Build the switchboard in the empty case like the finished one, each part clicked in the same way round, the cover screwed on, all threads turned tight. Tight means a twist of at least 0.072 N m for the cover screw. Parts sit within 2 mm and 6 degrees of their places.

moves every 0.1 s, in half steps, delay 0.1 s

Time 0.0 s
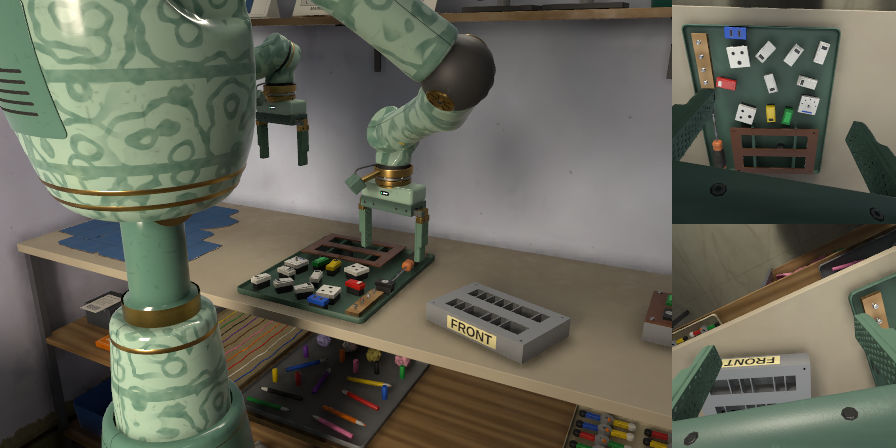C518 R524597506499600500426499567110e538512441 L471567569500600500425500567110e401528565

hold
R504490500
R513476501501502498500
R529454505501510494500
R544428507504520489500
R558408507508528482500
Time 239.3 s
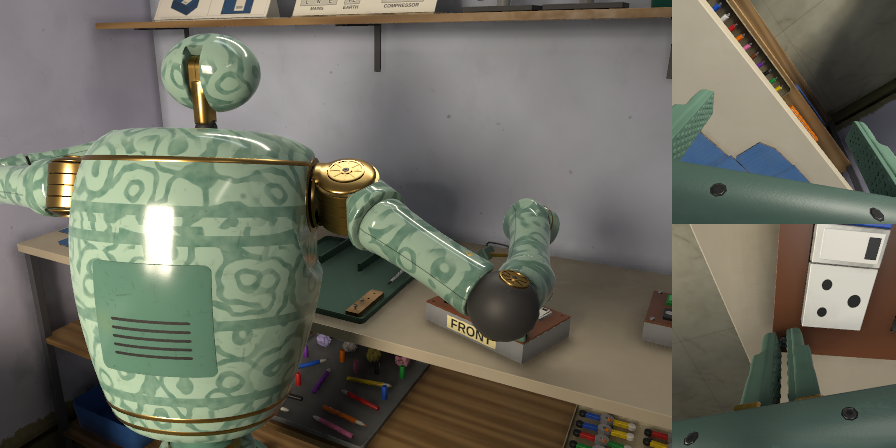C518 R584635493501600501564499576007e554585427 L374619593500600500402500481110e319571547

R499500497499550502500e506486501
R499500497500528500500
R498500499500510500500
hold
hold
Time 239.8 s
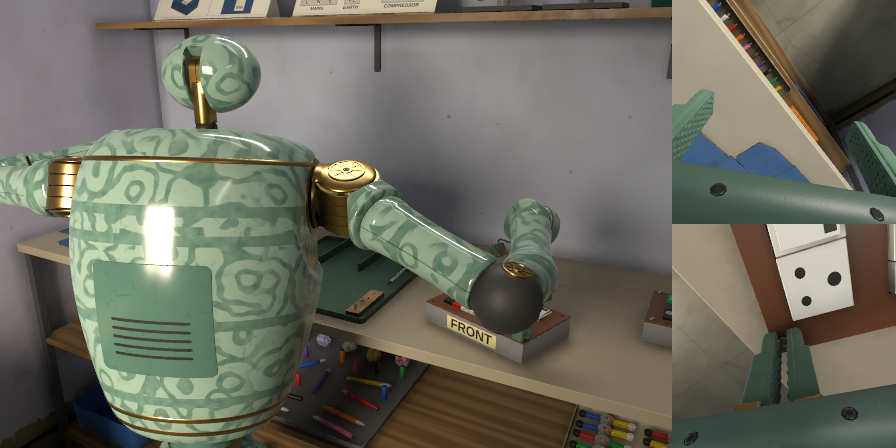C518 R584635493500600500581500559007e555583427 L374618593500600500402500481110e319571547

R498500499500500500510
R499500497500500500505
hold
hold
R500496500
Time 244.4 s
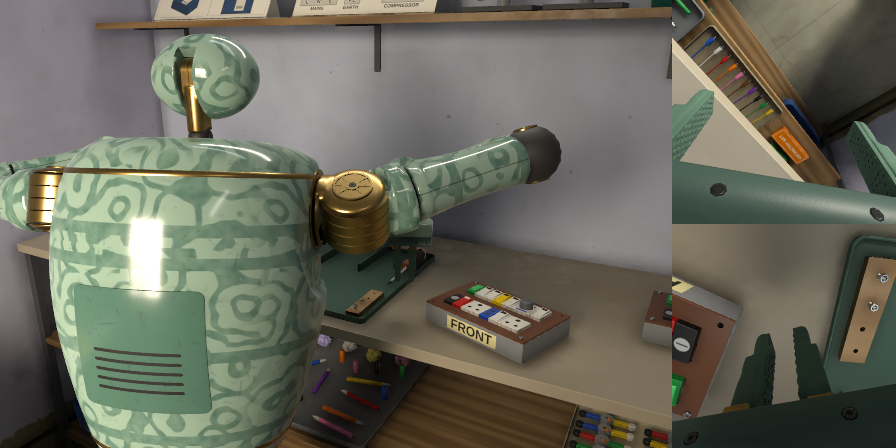C518 R529627543501600499400501504017e574545498 L376619572500600500402500481110e321571526

R425522524502446501500e456494571
R441528515501458503500e469512551
R463528509501474503500
R482526504502488501500
R493516501502494501500
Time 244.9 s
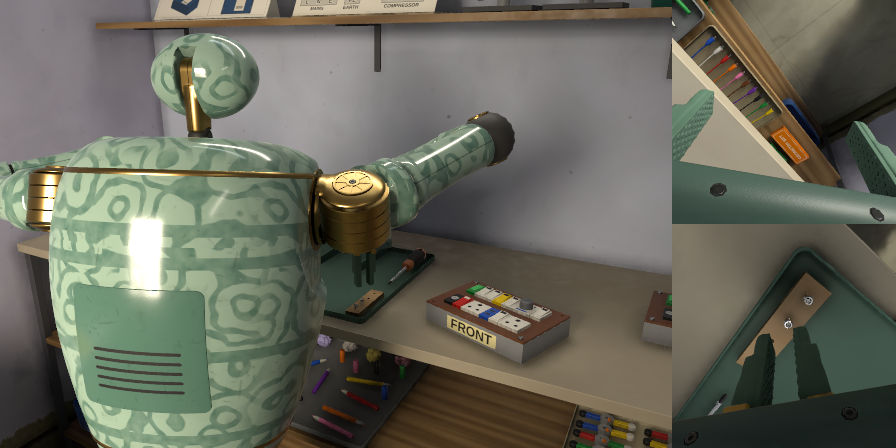C518 R513633548501600499407500464017e566547512 L376619572500600500402500481110e321571526

R498504499
hold
hold
R501512498
R504526497
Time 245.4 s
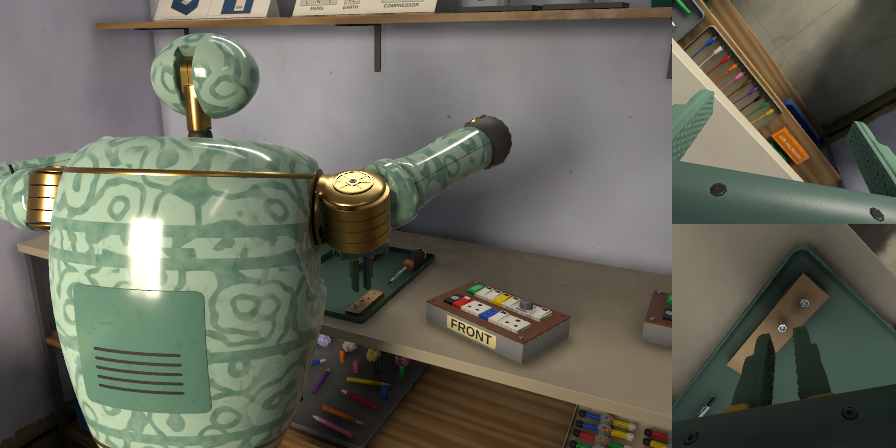C518 R513635548500600500407500462017e566548512 L376619572500600500402500481110e321571526

R504530497
R501526498
R500516500
hold
hold
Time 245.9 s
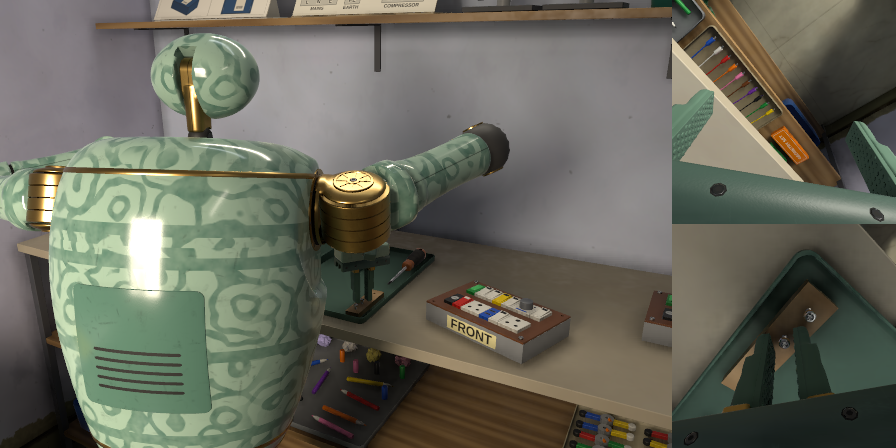C518 R513641548500600500407500463017e566551513 L376619572500600500402500481110e321571526

R499498497500500500483
hold
hold
hold
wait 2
R500482500
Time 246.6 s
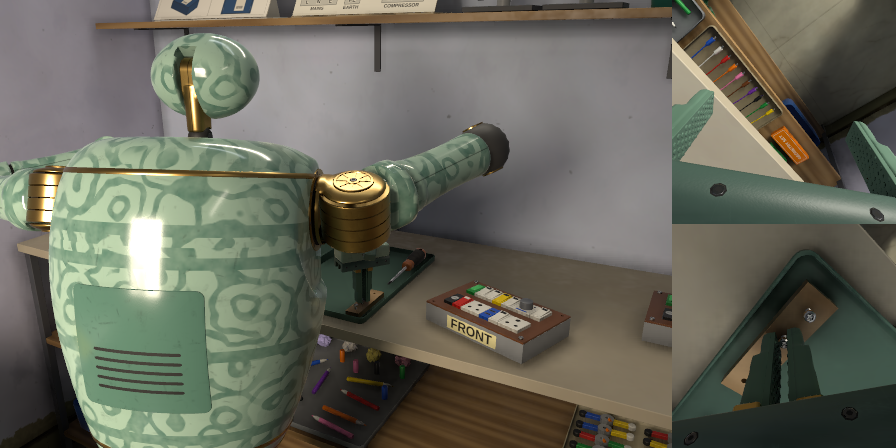C518 R513641548500600500407500463007e566551513 L376619572500600500402500481110e321571526

R503464499e507486488
R509454496500490500500
R520450493500480500500
R536454486500472500500
R552462481500464500500e533478445
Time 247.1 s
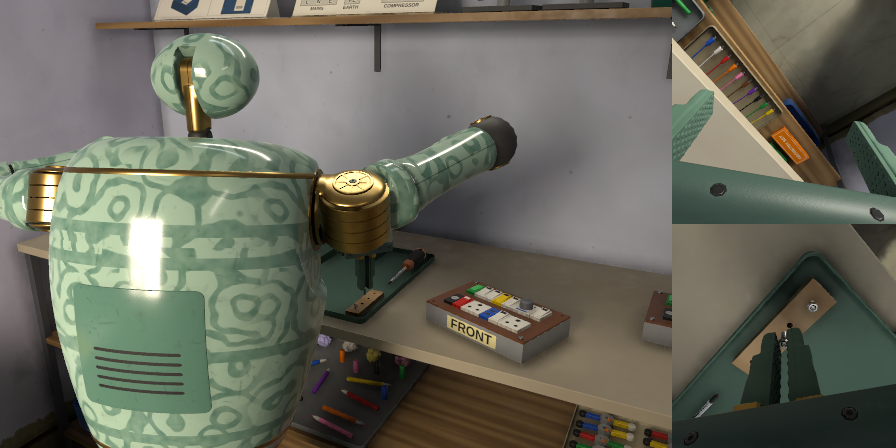C518 R516631547500600501412500453007e570546505 L376619572500600500402500481110e321571526

R571472476498454499500e538492432
R586480470498444499500e549518417
R603486464498430499500
R616494460500418500500
R623496456501408498500
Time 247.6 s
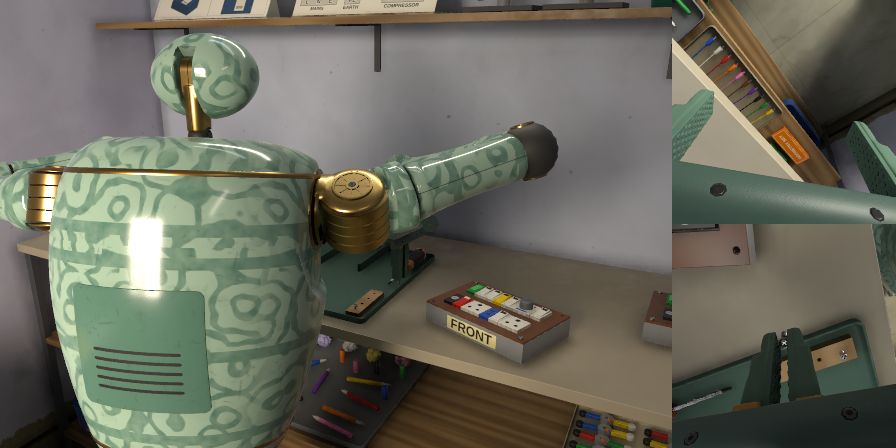C518 R539625539499600500448500414007e582551480 L376619572500600500402500481110e321571526

R625496457499406497500
R626496458499404497500
R627498457499404497500
R628496455499404497500
R627496457499406497500
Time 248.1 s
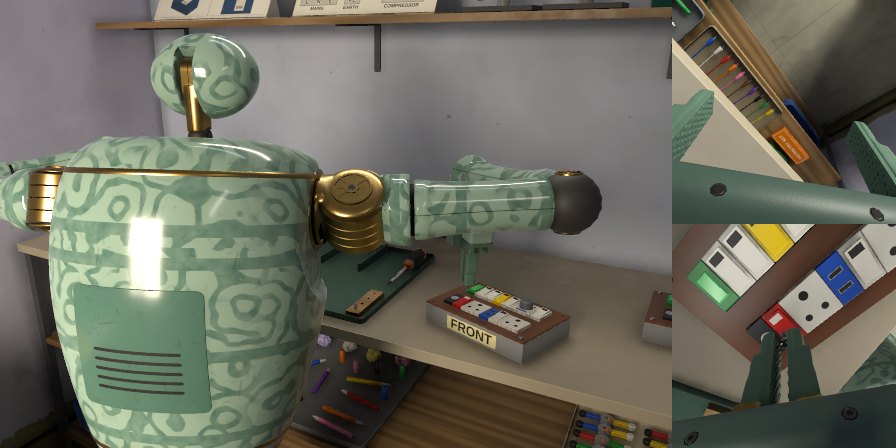C518 R573624527499600500535501406007e585564455 L376619572500600500402500481110e321571526

R627498457499412497500
R625502457499420497500
R611510461501432498500
R588516469501448498500e501500494
R560522479499468497500
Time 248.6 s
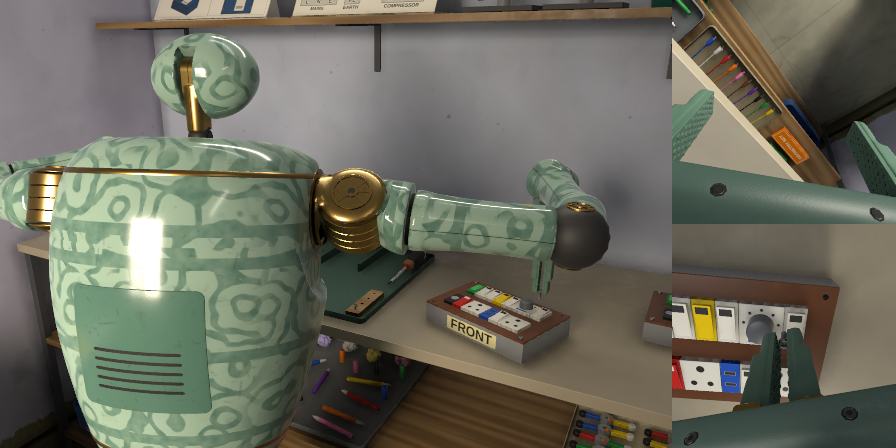C518 R604625517498600501589502454007e583570448 L376619572500600500402500481110e321571526

R534522489499484497500
R514512496499494497500
hold
hold
R500500500
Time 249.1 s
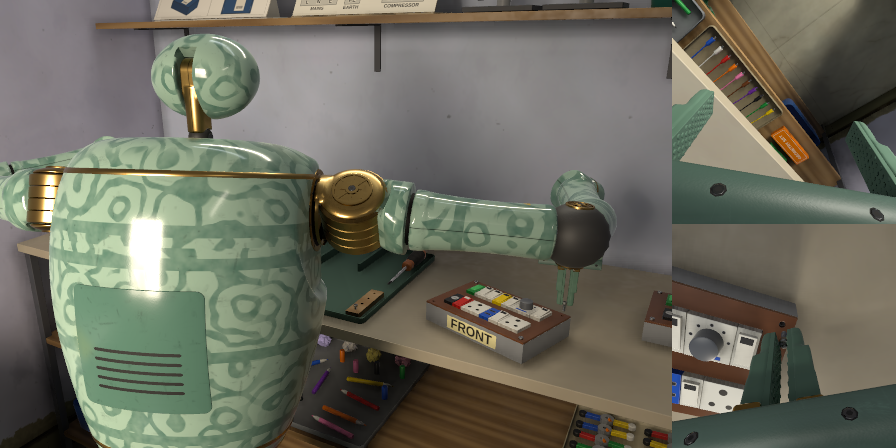C518 R611629514500600500594500465007e584569448 L376619572500600500402500481110e321571526

R500504500
R501508503
R501510503
R499510502
R498510499
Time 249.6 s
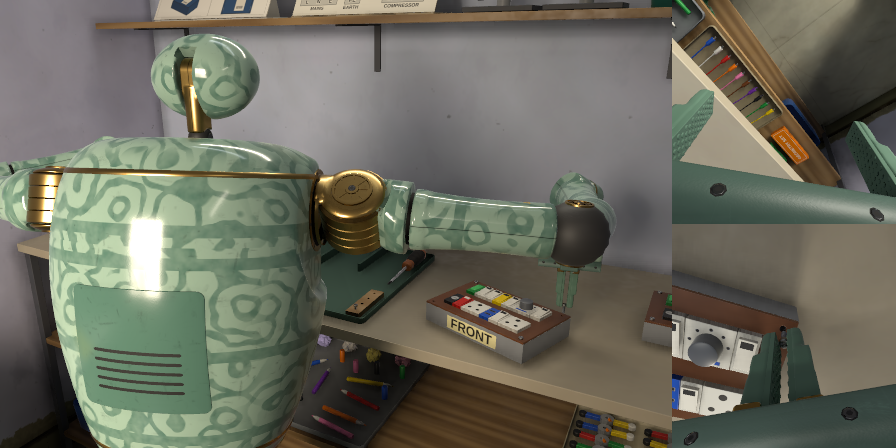C518 R611631515500600499594500465007e584569449 L376619572500600500402500481110e321571526

R498508499
R501508498
R501510498
R500510500
R500508500
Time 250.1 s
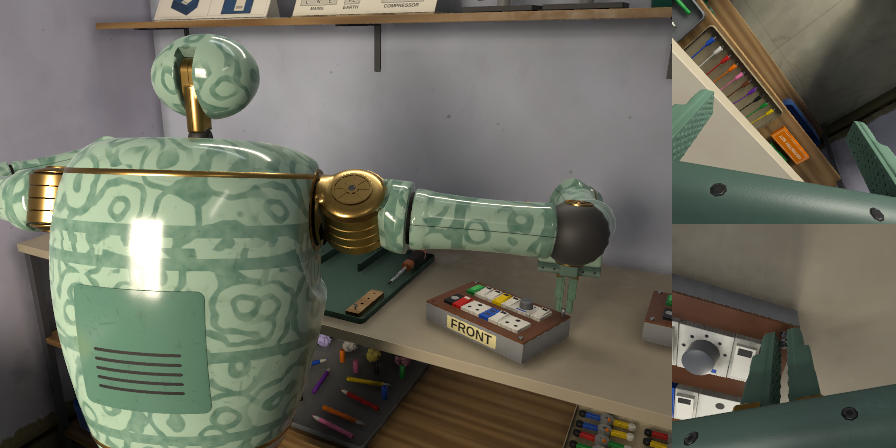C518 R611634515500600500594500465007e584569449 L376619572500600500402500481110e321571526

R498506499
R498506499
R499506497
hold
R500506500
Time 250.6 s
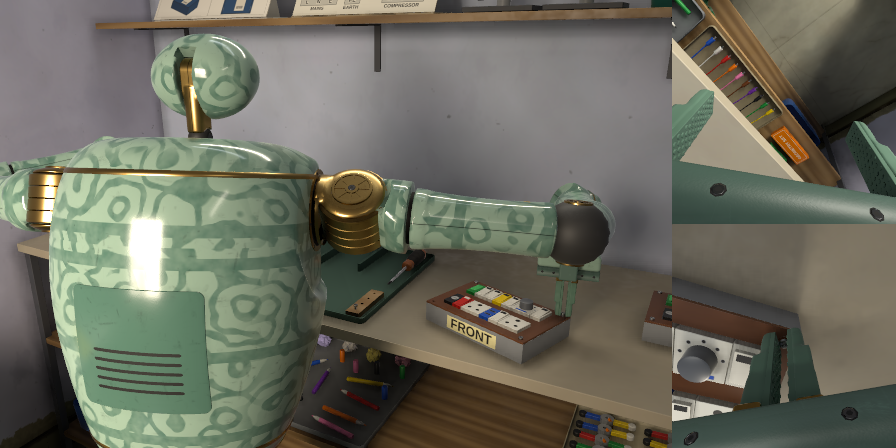C518 R611635515500600500594500465007e584569449 L376619572500600500402500481110e321571526

hold
R500500500
hold
hold
hold
hold
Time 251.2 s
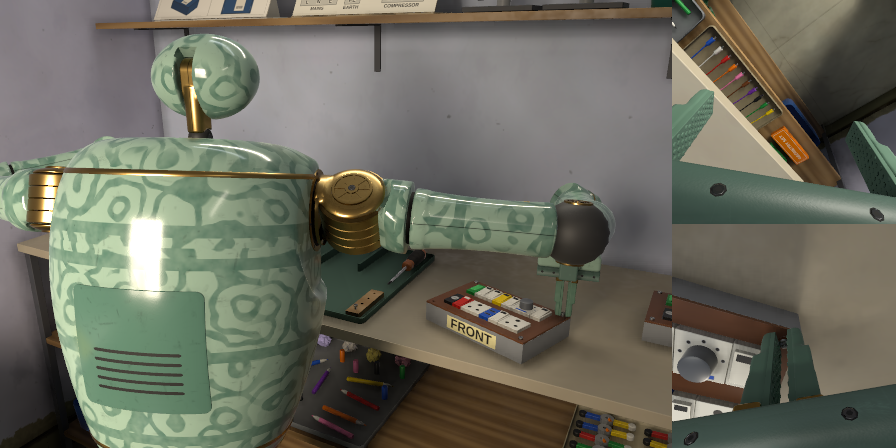C518 R611635515500600500594500465007e584569449 L376619572500600500402500481110e321571526

hold
R500500500500530500500
R500500500500564500500
R498500499500588500500
R498500499500602500500
R498500499500608500500
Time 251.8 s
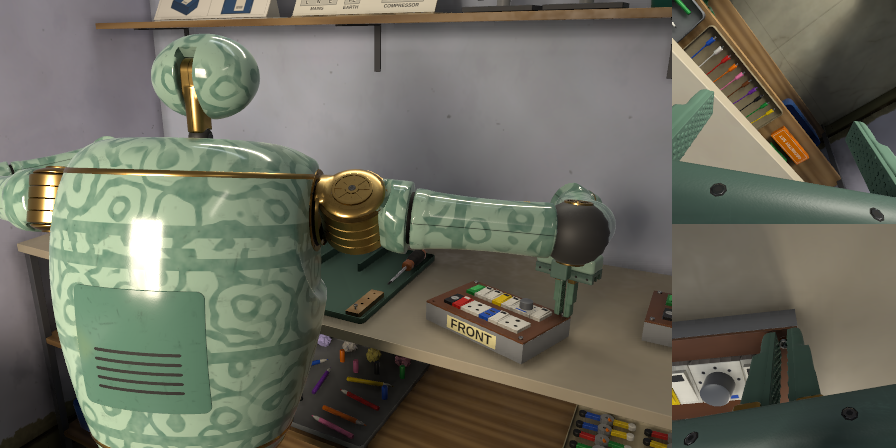C518 R611635515499600500556500417007e584569449 L376619572500600500402500481110e321571526

R498500499500610500500
R498500499500612500500
R497500501500612500500
R497500501500610500500
R499500502500610500500
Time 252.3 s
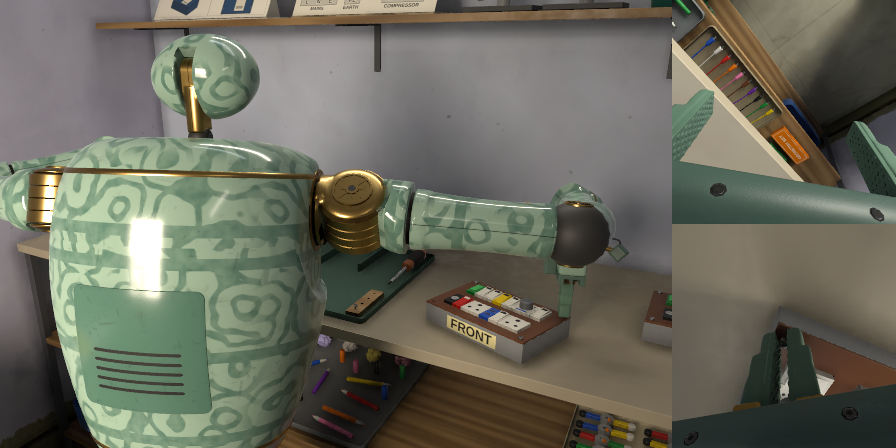C518 R611635515500600500456500410007e584569449 L376618572500600500402500481110e321571526

R499500502500610500500
R499500502500612500500
R499500502500612500500
R499500502500610500500
R501500503502610501500
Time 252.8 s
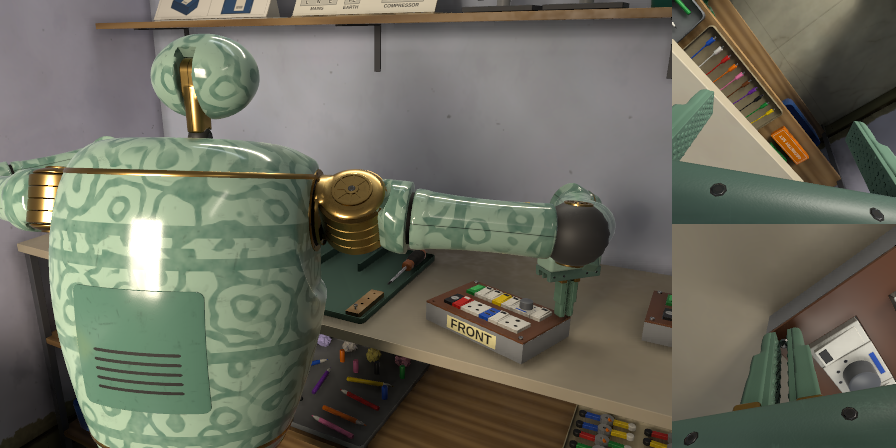C518 R611635515500600499400500494007e584569449 L376619572500600500402500481110e321571526

R501500503502610501500
R501500503501610498500
R501500503501612498500
R501500503501612498500
R501500503500610500500
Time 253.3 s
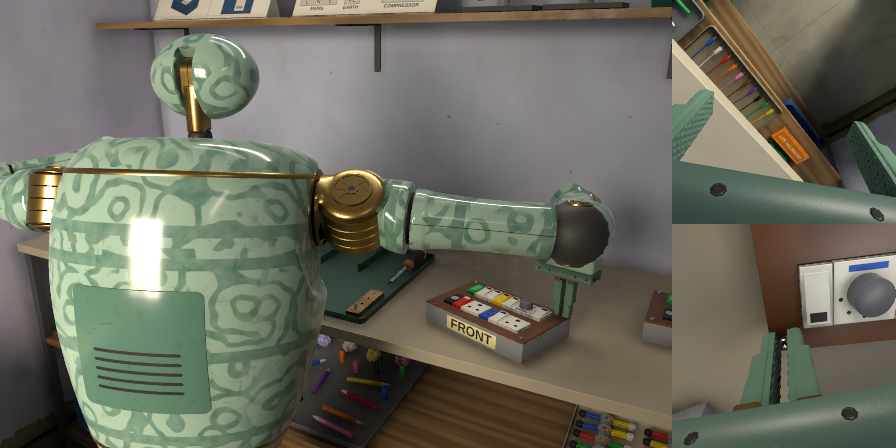C518 R610635515500600499446500584008e584569449 L376619572500600500402500481110e321571526

R502500501501610498500
R502500501501612498500
R502500501501612498500
R502500501501610498500
R502502501501610498500
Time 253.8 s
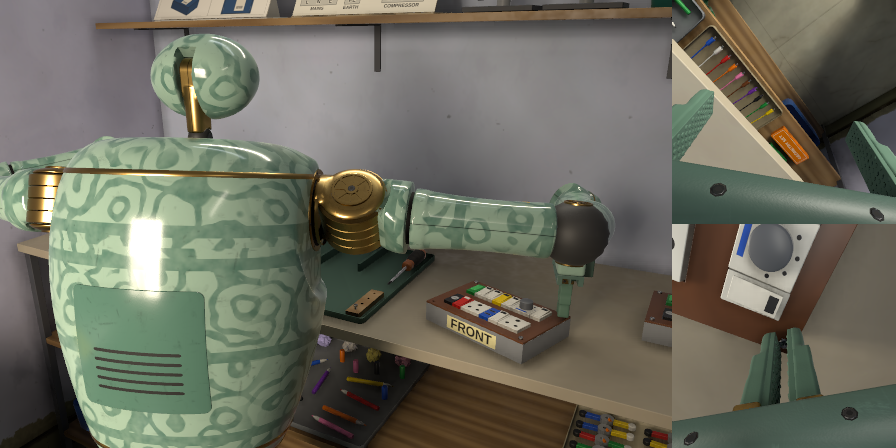C518 R610635515500600499545501589008e584569449 L376619572500600500402500481110e321571526

R502502501500606500500
R502502501500576500500
R502502501501540498500
R501500498501524498500
R501502498500522500500
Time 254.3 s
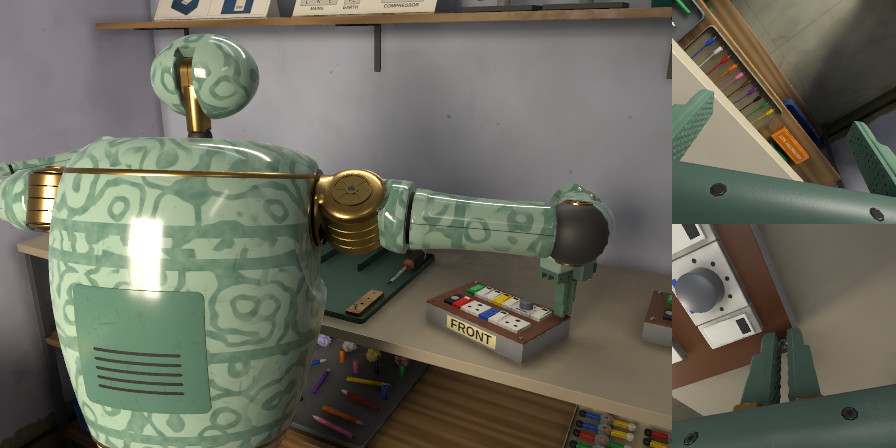C518 R611635515500600500588501547008e584569449 L376619572500600500402500481110e321571526

R501502498500520500500e503490502
R503502499500520500500
R503504499500516500500e503490502
R503504499500508500500
hold
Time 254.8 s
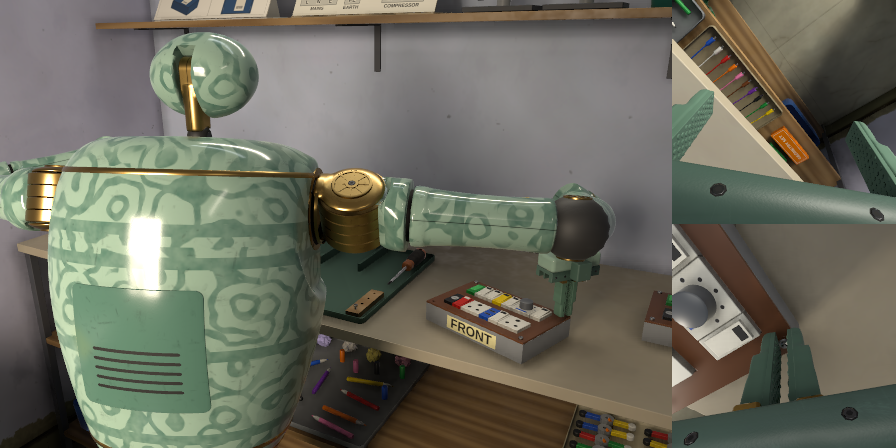C518 R611635515499600500595501532008e584567450 L376619572500600500402500481110e321570526

hold
R500500500500500500500
hold
hold
hold
R501500498501468498510
